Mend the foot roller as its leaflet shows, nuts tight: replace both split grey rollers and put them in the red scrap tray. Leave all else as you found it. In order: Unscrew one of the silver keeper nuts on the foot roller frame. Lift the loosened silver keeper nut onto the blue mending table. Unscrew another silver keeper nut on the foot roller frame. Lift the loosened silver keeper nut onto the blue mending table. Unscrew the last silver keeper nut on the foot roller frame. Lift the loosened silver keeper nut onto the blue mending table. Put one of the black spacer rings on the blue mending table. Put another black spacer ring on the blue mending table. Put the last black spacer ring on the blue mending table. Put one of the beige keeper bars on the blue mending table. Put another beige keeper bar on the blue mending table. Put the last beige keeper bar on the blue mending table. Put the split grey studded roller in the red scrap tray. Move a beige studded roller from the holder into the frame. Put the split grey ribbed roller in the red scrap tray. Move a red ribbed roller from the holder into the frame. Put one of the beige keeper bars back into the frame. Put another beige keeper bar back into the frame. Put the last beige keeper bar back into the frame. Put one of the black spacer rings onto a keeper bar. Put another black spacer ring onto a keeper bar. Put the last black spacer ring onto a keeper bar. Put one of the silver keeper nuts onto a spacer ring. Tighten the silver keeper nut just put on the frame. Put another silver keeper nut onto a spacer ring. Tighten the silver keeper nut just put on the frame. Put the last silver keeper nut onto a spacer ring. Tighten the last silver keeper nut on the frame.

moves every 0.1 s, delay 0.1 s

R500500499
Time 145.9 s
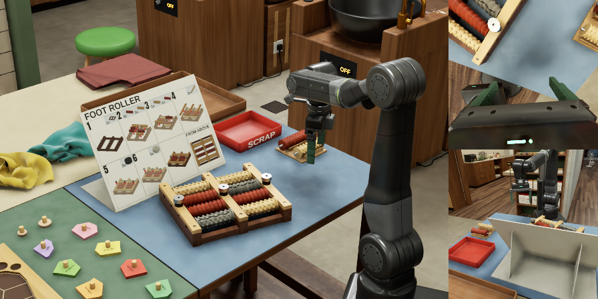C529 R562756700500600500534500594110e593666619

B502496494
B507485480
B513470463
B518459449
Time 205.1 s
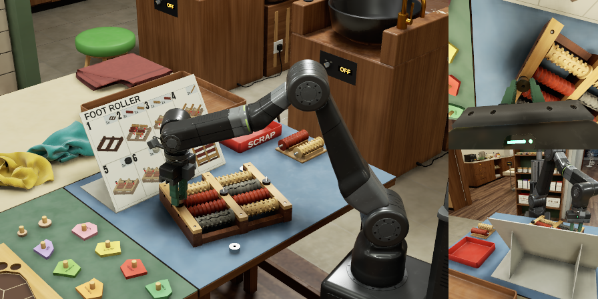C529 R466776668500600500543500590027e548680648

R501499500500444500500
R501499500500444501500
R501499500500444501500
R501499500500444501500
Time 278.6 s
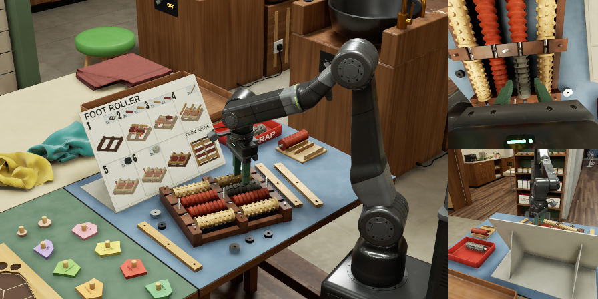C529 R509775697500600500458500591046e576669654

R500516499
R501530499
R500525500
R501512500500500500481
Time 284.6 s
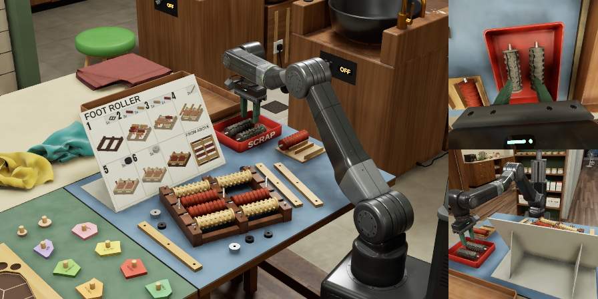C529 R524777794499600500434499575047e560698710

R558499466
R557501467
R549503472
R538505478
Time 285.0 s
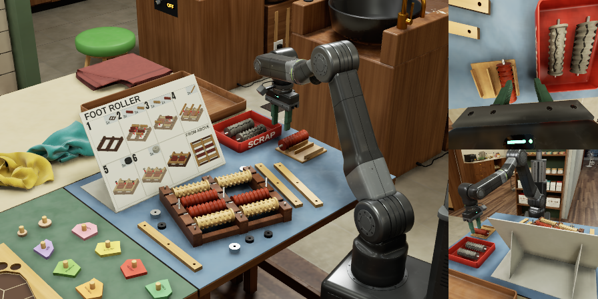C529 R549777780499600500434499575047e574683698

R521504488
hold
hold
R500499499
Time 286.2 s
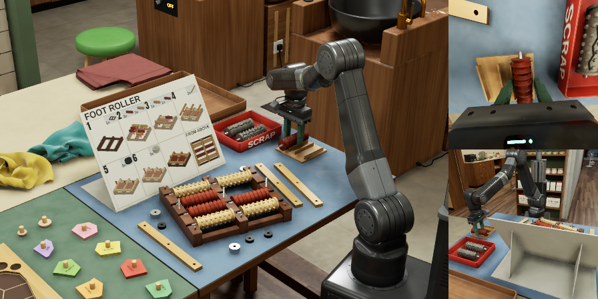C529 R554788777500600500433500574037e575684699

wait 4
R500488499
R499476497
R493470486501501500500
R486470474501503500500
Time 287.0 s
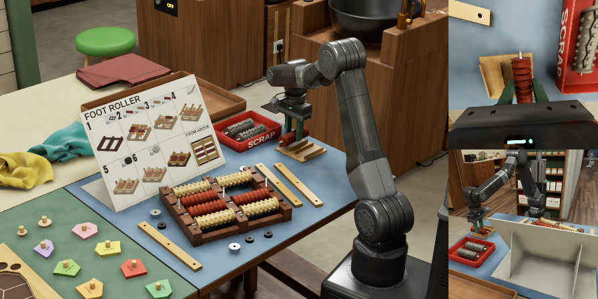C529 R554781776500600500433500574037e576681694

R479476461500504500500
R474483452499505500500
R472488449499505500500
R472490448500505501500
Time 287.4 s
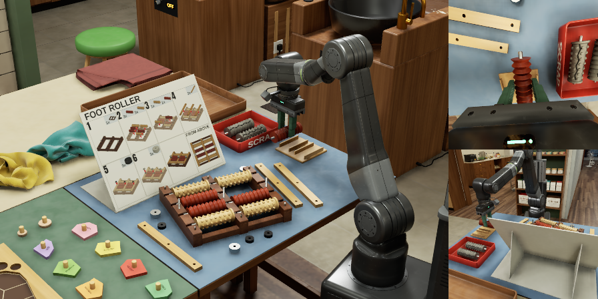C529 R543772758500600500438500579037e577674679

R472493448500506501500
R472494448500506500500
R472496448499505500500
R472498447499505500500
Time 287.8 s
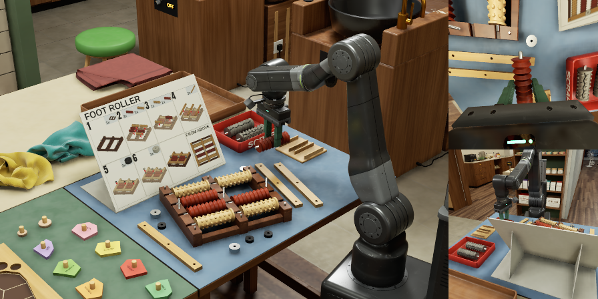C529 R531769736500600501445499584037e579670666

R471499448499506500500
R471500448500506501500
R471502448500505501500
R473504450499505500500
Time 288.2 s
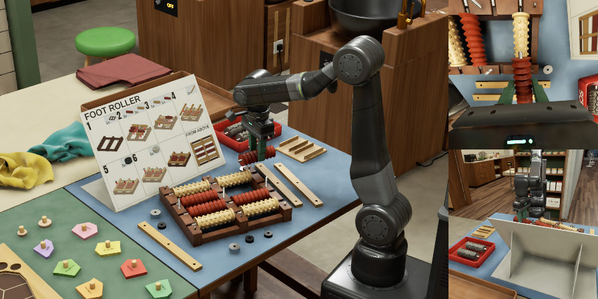C529 R518769713500600501452499588037e580668657

R477507459499504500500
R483509469499503501500
R491506483499502501500
hold
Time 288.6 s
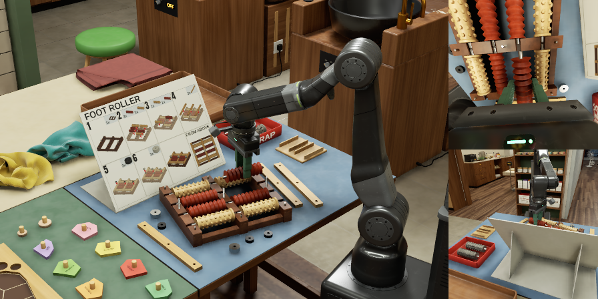C529 R509773696500600500457500590037e578668654

hold
hold
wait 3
R501500501
hold
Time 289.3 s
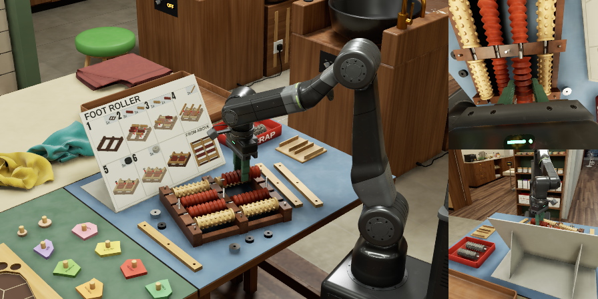C529 R509773696500600500458500591037e578668654

hold
hold
R500507500
R500515500
R501517500
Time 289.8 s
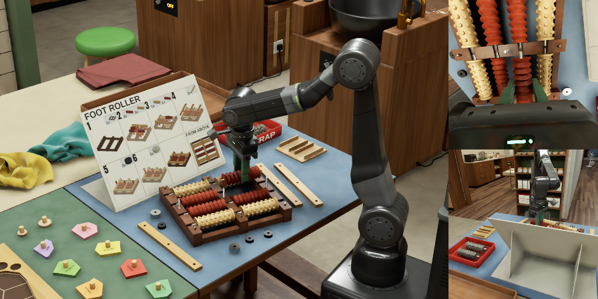C529 R509775696500600500458500591037e576669655

R501516500
R501515500
R501514500
R501508500
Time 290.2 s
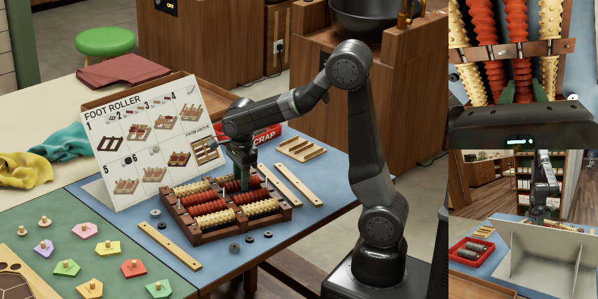C529 R509782696500600500458500591037e573670656

hold
hold
R500501500500500500510
R500501500500500500509
hold
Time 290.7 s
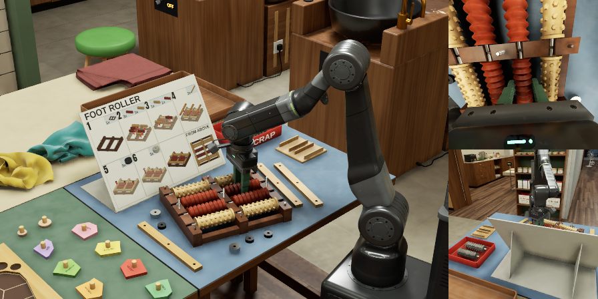C529 R509784696500600500458500591038e572670656

hold
hold
R501499499
hold
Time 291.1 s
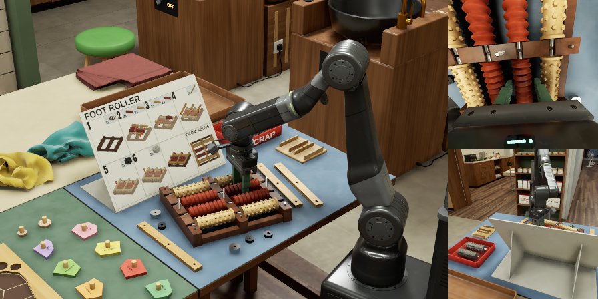C529 R509784696500600500458500591046e571670656

R501499500
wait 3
R500493500
R500486500
R501479499500499500500
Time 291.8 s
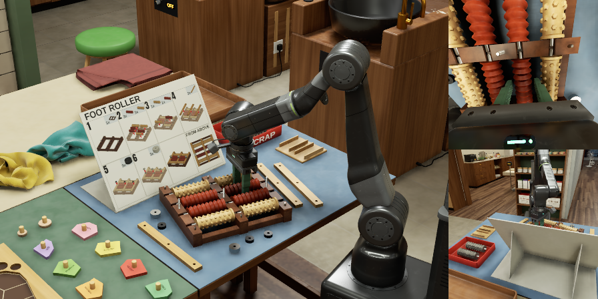C529 R509782697500600500458500591046e573670656

R503474500500501500494
R516474507500512500500
R530477514500524500500
R543485519500536500500
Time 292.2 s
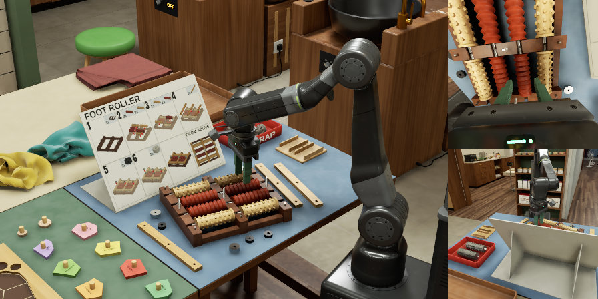C529 R514772699499600500469500595044e583667653

R551494523500546500500
R553504525500549499500
R553512525500550499500
R549523523500550499500
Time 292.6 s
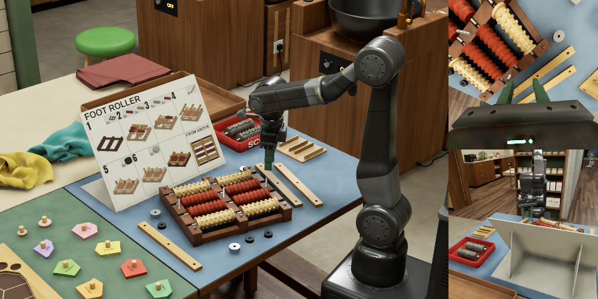C529 R536771709499600500537501593040e593666652

R543531519500548499500
R529534513500540499500
R515532507500530500500
R506520503501517500500
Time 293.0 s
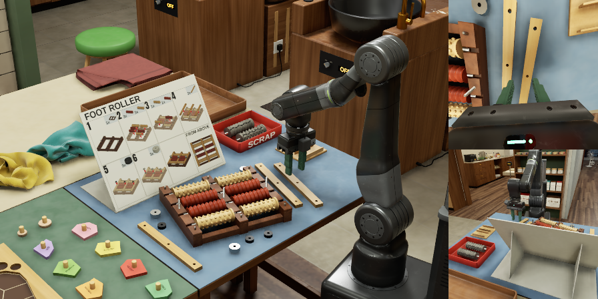C529 R551784716499600499586501550040e590667657

R502507500
hold
hold
R500505499
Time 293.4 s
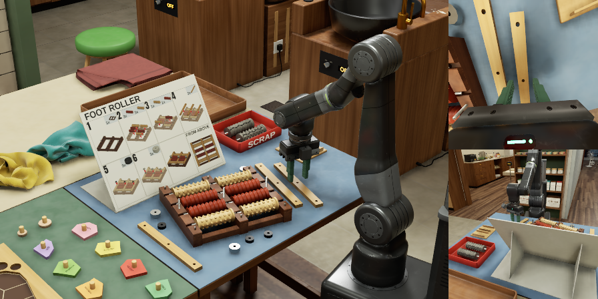C529 R552787717499600500591501542040e589667658

R501511499
R501511499
R500508499500500500474
hold
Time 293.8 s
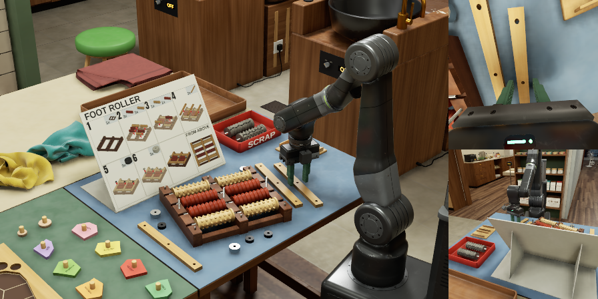C529 R552791716499600500591500542040e586667660

R500501500
hold
hold
hold
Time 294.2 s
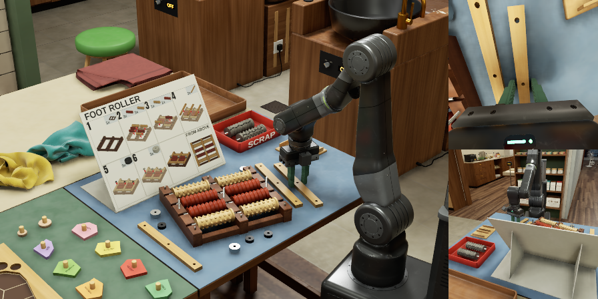C529 R552792716499600500591500542024e586668661

hold
hold
R500494499
R500486499
R497473497
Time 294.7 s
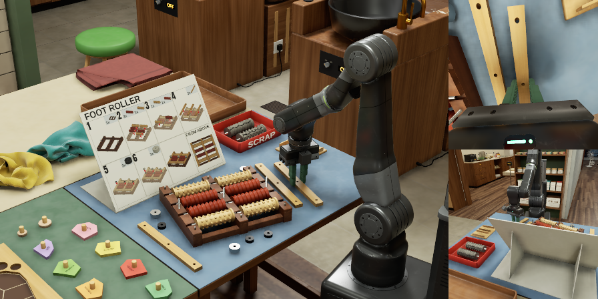C529 R552790716499600500591500542024e587667660

R491463493
R480462484
R469466476
R462475470
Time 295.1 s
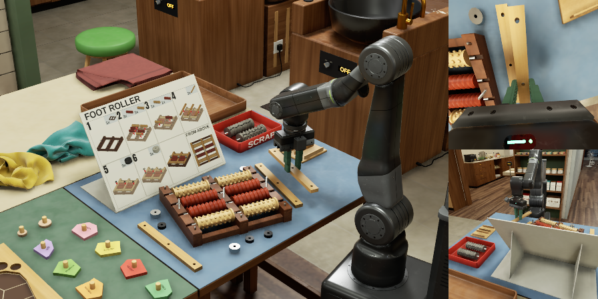C529 R544773710500600501591500542024e595665650

R460486468499499500500
R465496473
R473503480
R486504488
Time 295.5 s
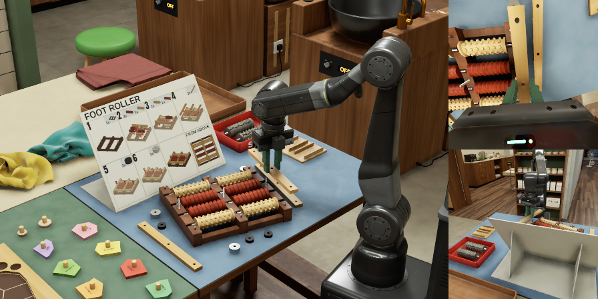C529 R529770698500600500590500543024e593666649

R496502496
hold
R500500500
hold
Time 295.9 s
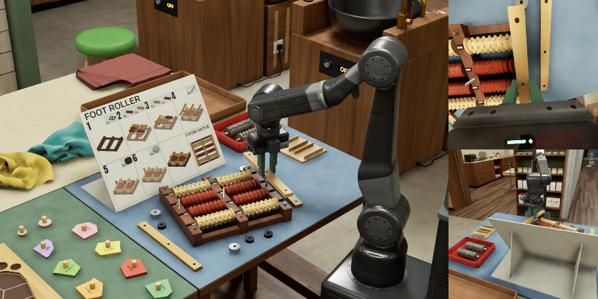C529 R528771697500600500591500543024e592666650

R500502500
R501504500
R501507500
R500510500
R500513500
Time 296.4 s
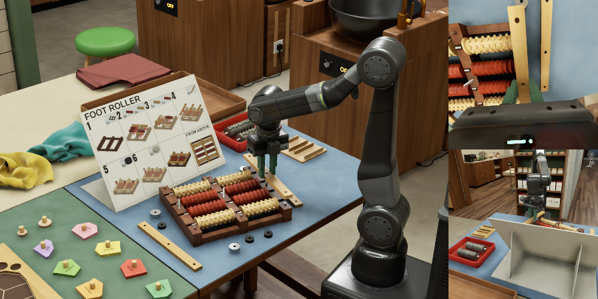C529 R528773697500600500590500543024e590666650

R501515500
R501514500
R501511500
R500506500
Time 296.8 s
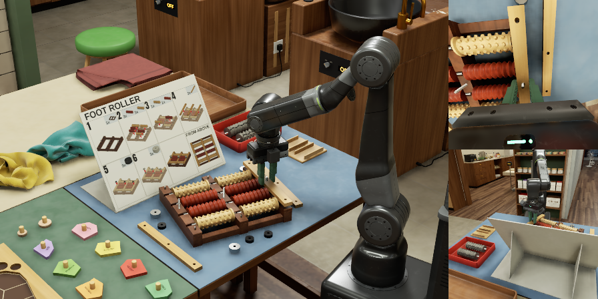C529 R528780697500600500591500542024e587666652

hold
hold
R500501500500500500516
hold
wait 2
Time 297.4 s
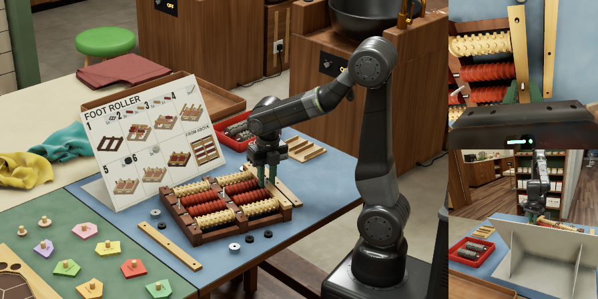C529 R528781697500600500591500543024e586667652

hold
hold
R501499499
hold
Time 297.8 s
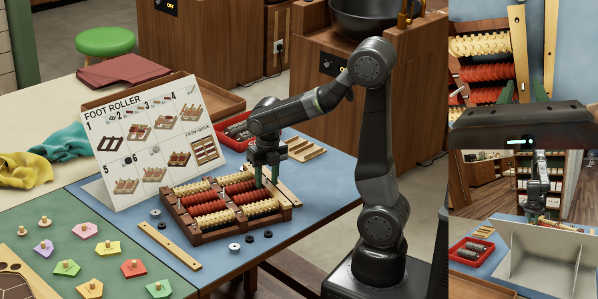C529 R528781697500600500591500542040e586667652

hold
hold
R500493500
R500484500
R500477500
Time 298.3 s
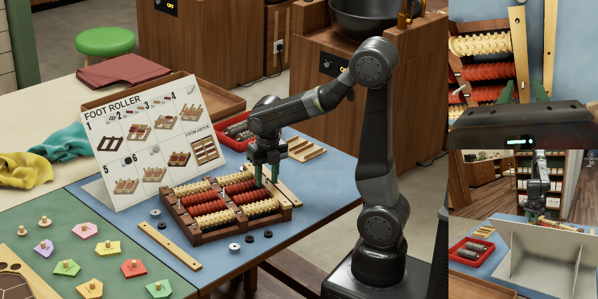C529 R528777697500600500591500542040e589666651

R502474503
R509477517
R517487533
R519512540
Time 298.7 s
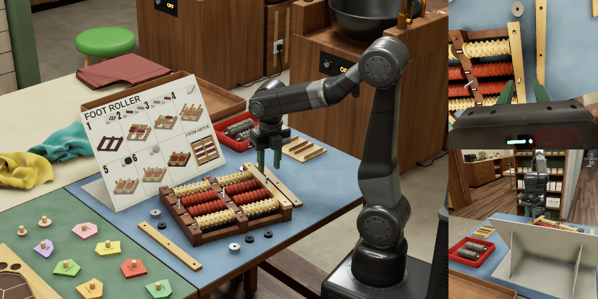C529 R530769702499600500590501543040e592666650

R518536538
R513545525
R506541511501501500500
R502525503
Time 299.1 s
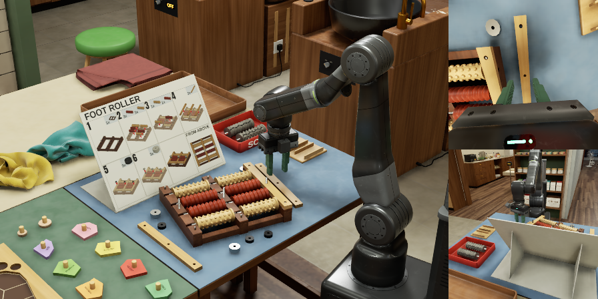C529 R537783716500600499591501542040e584667658

hold
hold
hold
R501506499
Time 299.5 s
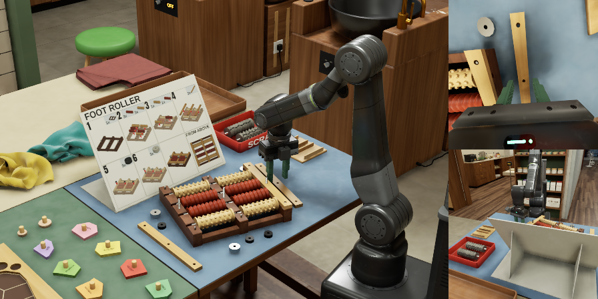C529 R537787716499600500591500542040e581668661

R502511499
R502511499
R501508499500500500474
hold
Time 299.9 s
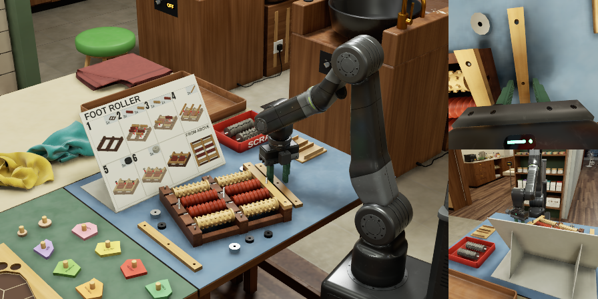C529 R537792716500600500591500542040e579669663

R500501500
hold
hold
hold
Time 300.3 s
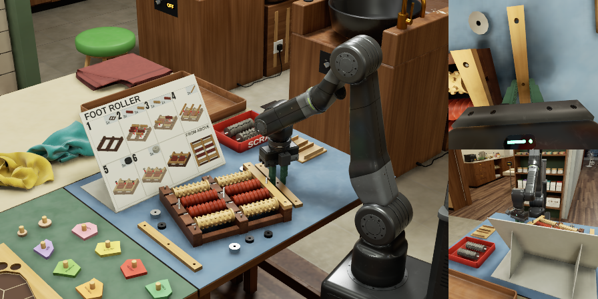C529 R537792716500600500591500542024e579669663

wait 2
R500486500
R500471500
R501457499
R499451497
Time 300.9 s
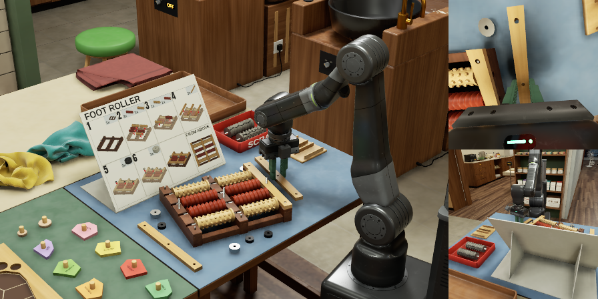C529 R537784716500600500591500542024e582668661

R487462488
R474480478
R464492471
R459496467
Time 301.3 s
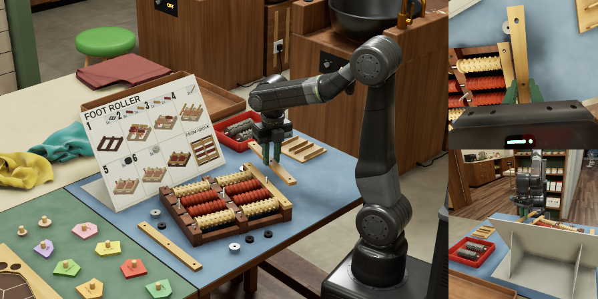C529 R529770710500600501591500542024e589666654

R458498465
R457499465
R457501465
R459502466
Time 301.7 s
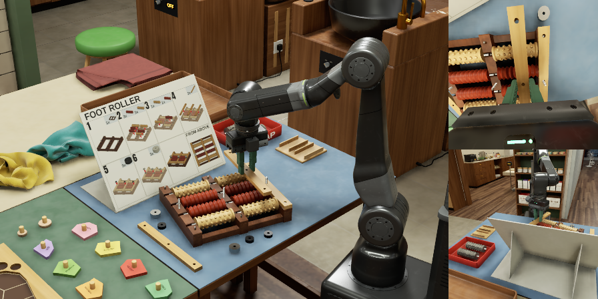C529 R508769692500600501591500542024e580668652

R466504471
R475506479
R487504489
R496501496
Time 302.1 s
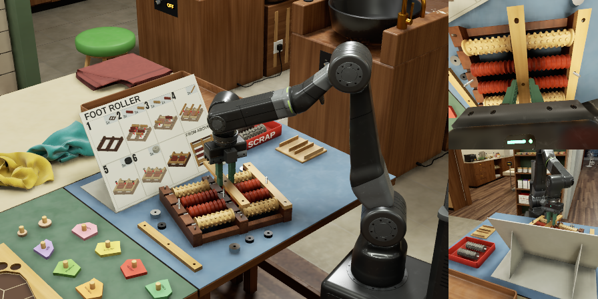C529 R497771683500600500591500542024e573669651

hold
hold
R501502500
R500504500
R500507500
